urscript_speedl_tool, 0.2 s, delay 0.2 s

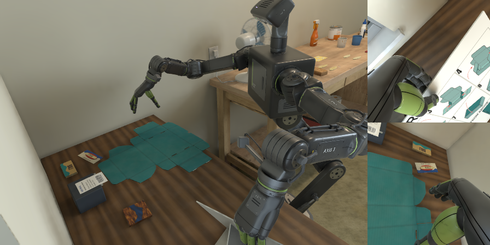R -235 543 1134, 7 100 2, -99 7 -15, 96, tips 15 -12 123, 21 106 124, 4 106 125, -13 107 122, -28 104 102. L 119 520 393, 26 95 16, 81 -31 50, 7, tips 17 -38 124, 21 -62 126, 4 -59 124, -13 -62 121, -28 -64 109. Base. Camera 778, -5 49 87, 100 10 0

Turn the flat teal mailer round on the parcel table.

speedl(in_tool([-0.156, 0.057, 0.170, 0.15, 0.00, -0.06]), a=5) # right
rq_move(0) # right
set_thumb([0.000, 0.000, 0.000]) # right
set_index([0.000, 0.000, 0.000]) # right
set_middle([0.000, 0.000, 0.000]) # right
set_ring([0.000, 0.000, 0.000]) # right
set_little([0.000, 0.000, 0.000]) # right
speedl(in_tool([0.011, 0.035, -0.187, 0.00, 0.00, 0.00]), a=5) # left
rq_move(131) # left
set_thumb([0.000, 0.000, 0.000]) # left
set_index([0.000, 0.009, 0.003]) # left
set_middle([0.000, 0.000, 0.000]) # left
set_ring([0.000, 0.000, 0.000]) # left
set_little([0.001, -0.008, -0.001]) # left
set_base([0.000, 0.000, 0.00])
